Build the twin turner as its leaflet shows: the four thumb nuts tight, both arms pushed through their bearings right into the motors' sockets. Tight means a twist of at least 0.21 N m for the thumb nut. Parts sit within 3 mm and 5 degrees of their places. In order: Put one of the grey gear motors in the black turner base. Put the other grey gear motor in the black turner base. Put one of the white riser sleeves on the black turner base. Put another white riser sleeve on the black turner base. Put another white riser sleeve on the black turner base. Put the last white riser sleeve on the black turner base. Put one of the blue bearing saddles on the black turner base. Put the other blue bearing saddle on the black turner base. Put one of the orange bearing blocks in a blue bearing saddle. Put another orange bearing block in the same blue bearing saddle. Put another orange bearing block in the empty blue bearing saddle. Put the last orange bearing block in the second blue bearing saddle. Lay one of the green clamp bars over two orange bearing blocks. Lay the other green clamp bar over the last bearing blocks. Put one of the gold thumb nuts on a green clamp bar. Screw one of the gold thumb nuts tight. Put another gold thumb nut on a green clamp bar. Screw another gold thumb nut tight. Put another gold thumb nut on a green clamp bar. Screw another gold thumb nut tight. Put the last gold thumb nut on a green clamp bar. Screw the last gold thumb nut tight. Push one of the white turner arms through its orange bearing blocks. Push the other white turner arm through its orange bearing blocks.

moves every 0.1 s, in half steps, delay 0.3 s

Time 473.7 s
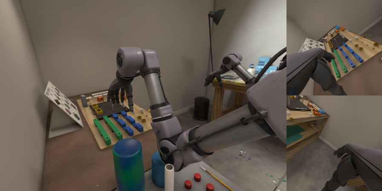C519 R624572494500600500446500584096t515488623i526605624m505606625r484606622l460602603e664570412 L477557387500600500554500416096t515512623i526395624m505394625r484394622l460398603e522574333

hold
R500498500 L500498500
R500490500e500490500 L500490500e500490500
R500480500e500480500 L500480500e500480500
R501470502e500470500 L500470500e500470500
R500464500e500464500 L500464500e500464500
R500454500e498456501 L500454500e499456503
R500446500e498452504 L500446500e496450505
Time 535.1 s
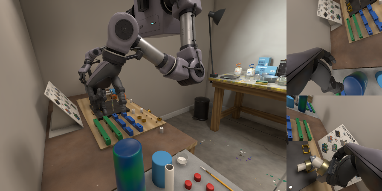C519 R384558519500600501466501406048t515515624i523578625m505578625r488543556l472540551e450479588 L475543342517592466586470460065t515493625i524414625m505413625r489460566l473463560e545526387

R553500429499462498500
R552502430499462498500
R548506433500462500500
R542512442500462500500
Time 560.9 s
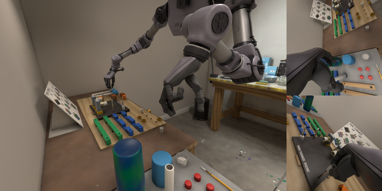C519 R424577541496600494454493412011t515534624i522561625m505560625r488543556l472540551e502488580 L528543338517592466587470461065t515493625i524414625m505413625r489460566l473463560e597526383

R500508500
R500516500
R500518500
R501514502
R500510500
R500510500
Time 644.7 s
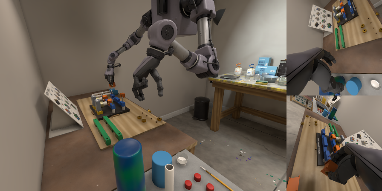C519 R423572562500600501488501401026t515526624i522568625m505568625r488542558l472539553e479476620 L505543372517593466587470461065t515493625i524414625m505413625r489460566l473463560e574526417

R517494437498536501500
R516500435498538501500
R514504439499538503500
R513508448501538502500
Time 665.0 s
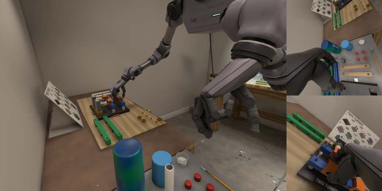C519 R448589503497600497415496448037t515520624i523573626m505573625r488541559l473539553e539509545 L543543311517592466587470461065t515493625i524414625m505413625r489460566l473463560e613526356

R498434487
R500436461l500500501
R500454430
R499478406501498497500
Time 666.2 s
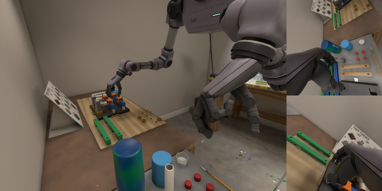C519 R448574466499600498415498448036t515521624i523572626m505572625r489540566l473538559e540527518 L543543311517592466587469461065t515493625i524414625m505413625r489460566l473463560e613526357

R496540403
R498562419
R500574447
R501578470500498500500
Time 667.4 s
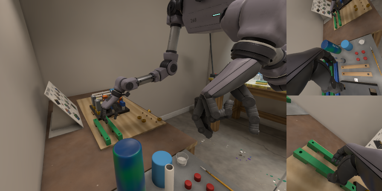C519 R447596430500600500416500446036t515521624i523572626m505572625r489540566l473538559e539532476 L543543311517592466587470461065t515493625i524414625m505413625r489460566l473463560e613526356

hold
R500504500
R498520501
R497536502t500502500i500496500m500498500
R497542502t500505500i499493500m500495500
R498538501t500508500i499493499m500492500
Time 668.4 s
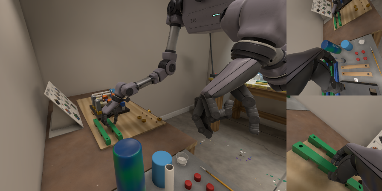C519 R446605431500600500416500446023t515527624i522565625m505566625r489540566l473538559e536532475 L543543311517592466587470461065t515493625i524414625m505413625r489460566l473463560e613526356

Rt503526491i499490496m500490495r500500497l500500497
Rt504532487i499485495m500486494
Ri499485495m500485494r500500497l500500498
Rt504531487i499484494r500500497l500500498
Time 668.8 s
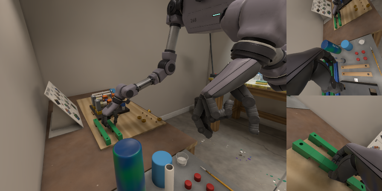C519 R446607431500600500416500446020t515528625i522564625m505564625r489540566l473538559e535531474 L543543311517592466587470461065t515493625i524414625m505413625r489460566l473463560e613526356

R500496500l500500498
R500468500m500484493r500500497l500500498
R498434501
R495404503r500501497l500501498
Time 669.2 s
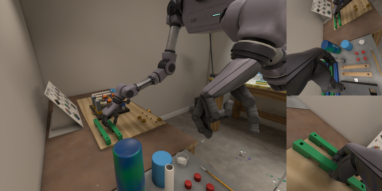C519 R446607431500600500416500446018t515530624i522563625m505564625r489540562l473538556e536531474 L543543312517592466587470461065t515493625i524414625m505413625r489460566l473463560e613526356

R495394511
R489394530
R482406551502500499500r500501499l500501498
R474430579
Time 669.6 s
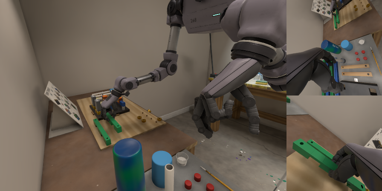C519 R446596431500600500416500446018t515530624i522563625m505563625r489540559l473538554e539532477 L543543311517592466587470461065t515493625i524414625m505413625r489460566l473463560e613526356

R470452594
R466476603r500501499l500501499
R466490606
R465498609
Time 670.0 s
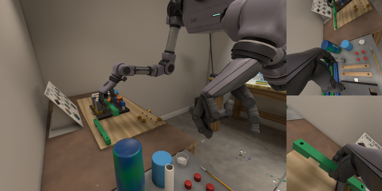C519 R442576444500600500416500446018t515530624i522563625m505563625r488542557l472540551e537532487 L543543311517593466587470461065t515493625i524414625m505413625r489460566l473463560e613526356

R467498608
R466498606
R465500609
R466500606
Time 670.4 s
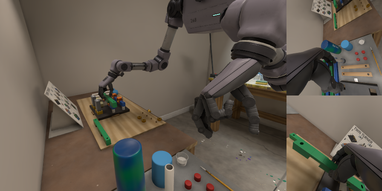C519 R435574466500600500416500446018t515530624i522563625m505563625r488542556l472540550e530527510 L543543312517593466587470461065t515493625i524414625m505413625r489460566l473463560e613526356

R468500605
R472500590
R476500575
R482502556
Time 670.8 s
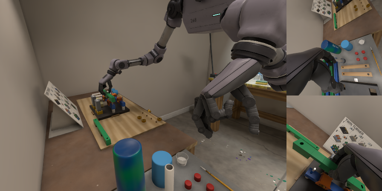C519 R428574489500600500416500446018t515530624i522563625m505563625r488542556l472540550e524516530 L543543312517593466587470461065t515493625i524414625m505413625r489460566l473463560e613526356

R489504534
R494504516
hold
hold
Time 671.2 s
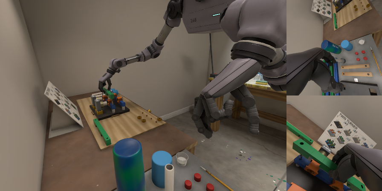C519 R424574502500600500416500446018t515530624i522563625m505563625r488542556l472540550e519507539 L543543312517593466587470461065t515493625i524414625m505413625r489460566l473463560e613526356

hold
hold
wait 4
R499504503499500503500
R501510504
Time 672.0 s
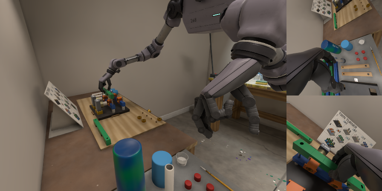C519 R423575504500600500416500446018t515530624i522563625m505563625r488542556l472540550e519506539 L543543311517592466587470461065t515493625i524414625m505413625r489460566l473463560e613526356

R501512502499498503500
R501508497
R500504500
R502502503
R499502503
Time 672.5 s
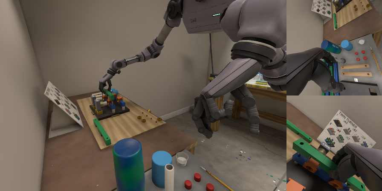C519 R423576505499600500416499446018t515530624i522563625m505563625r488542556l472540550e520507539 L543543312517592466587470461065t515493625i524414625m505413625r489460566l473463560e613526356

R497502502
R497502499
hold
R501502497
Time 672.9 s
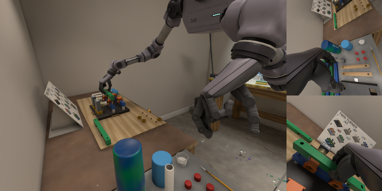C519 R423577505498600500416498445018t515531624i522563625m505563625r488542556l472540550e520507539 L543543311517592466587470461065t515493625i524414625m505413625r489460566l473463560e613526356

R502506499
Rt505531487i499483494m500485494
hold
hold
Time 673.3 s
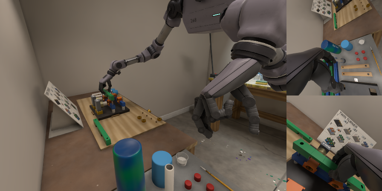C519 R423578505498600500416499445018t515530624i522563625m505563625r488542556l472540550e519508538 L543543312517592466587470461065t515493625i524414625m505413625r489460566l473463560e613526356

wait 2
R498506501t505530488
R498510501
R500512500
R502508499
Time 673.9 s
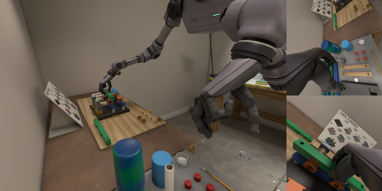C519 R423578505498600500416498445018t515530624i522563625m505563625r488542556l472540550e520508538 L543543312517592466587470461065t515493625i524414625m505413625r489460566l473463560e613526356

R501504502t504529488i499484494m500486494
R499502503
hold
R498502501
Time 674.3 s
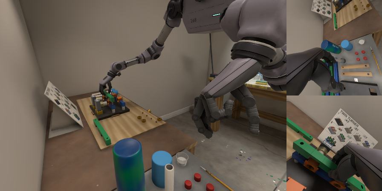C519 R423580505498600500416498445018t515530624i522563625m505563625r488542556l472540550e520509536 L543543311517592466587470461065t515493625i524414625m505413625r489460566l473463560e613526356

hold
R499502498
R500502500
R500504500
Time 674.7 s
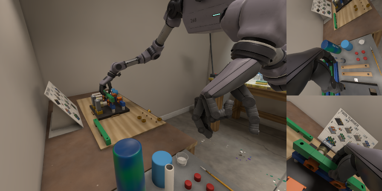C519 R423581505498600500416498445018t515530624i522563625m505563625r488542556l472540550e519510536 L543543311517592466587470461065t515493625i524414625m505413625r489460566l473463560e613526356

hold
hold
hold
hold
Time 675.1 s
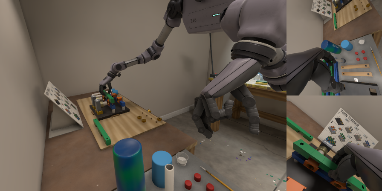C519 R423581505498600500416498445018t515530624i522563625m505563625r488542556l472540550e519510535 L543543311517592466587470461065t515493625i524414625m505413625r489460566l473463560e613526356

hold
R501498502496500498500
R502496503495500496500
R502496503495500496500
R503498501
R501500502
R501500504
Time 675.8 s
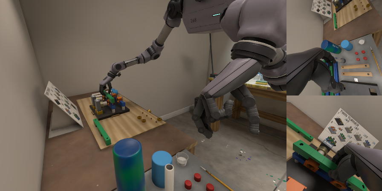C519 R423581505499600498416498445018t515530624i522563625m505563625r488542556l472540550e519509536 L543543311517592466587470461065t515493625i524414625m505413625r489460566l473463560e613526356

R498502504
R498502501
R499502498
R501502497
